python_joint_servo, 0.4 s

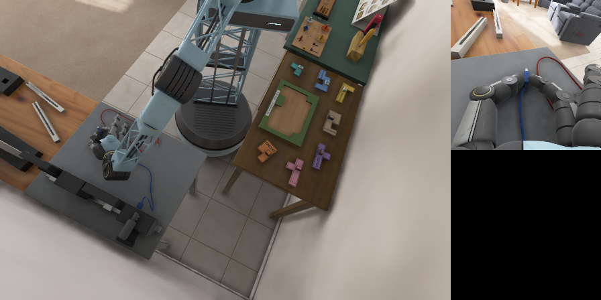R joints 20 98 -27 52 -27 72 -140, 507 -563 21, -75 -51 -41, -61 78 15, 4, tips 0 -14 174, 30 110 169, 0 13 177, -30 110 169. Torso joints 750. Base. Camera 988 -112 1113, -37 11 -92, -3 99 13
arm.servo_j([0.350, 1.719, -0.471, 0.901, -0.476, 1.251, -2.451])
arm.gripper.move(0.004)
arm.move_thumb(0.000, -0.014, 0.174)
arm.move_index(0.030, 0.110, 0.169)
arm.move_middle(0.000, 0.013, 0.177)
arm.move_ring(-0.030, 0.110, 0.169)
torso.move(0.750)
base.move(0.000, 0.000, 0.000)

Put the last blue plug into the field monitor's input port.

arm.servo_j([0.346, 1.705, -0.471, 0.920, -0.478, 1.246, -2.451])
arm.gripper.move(0.000)
arm.move_thumb(0.000, 0.008, 0.163)
arm.move_index(0.030, 0.108, 0.170)
arm.move_middle(0.000, -0.024, 0.156)
arm.move_ring(-0.030, 0.100, 0.174)
